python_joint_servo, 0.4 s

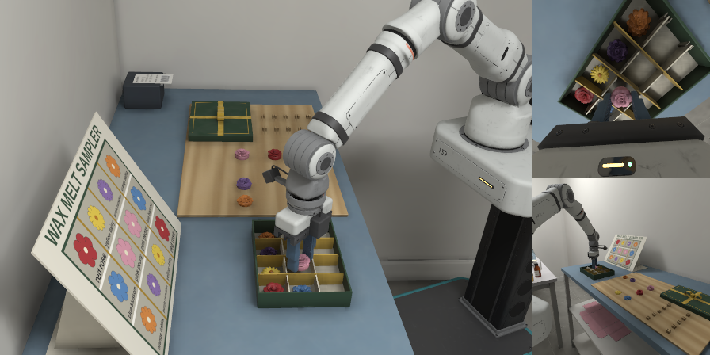R joints -17 55 73 0 53 82, 691 197 46, -1 0 -100, -90 -43 1, 35. Torso joints 534. Base. Camera 1108 925 721, -36 -78 -51, -92 40 4
arm.servo_j([-0.303, 0.952, 1.276, -0.001, 0.924, 1.427])
arm.gripper.move(0.035)
torso.move(0.534)
base.move(0.000, 0.000, 0.000)

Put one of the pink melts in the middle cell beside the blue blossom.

arm.servo_j([-0.303, 0.949, 1.285, -0.001, 0.911, 1.427])
arm.gripper.move(0.050)
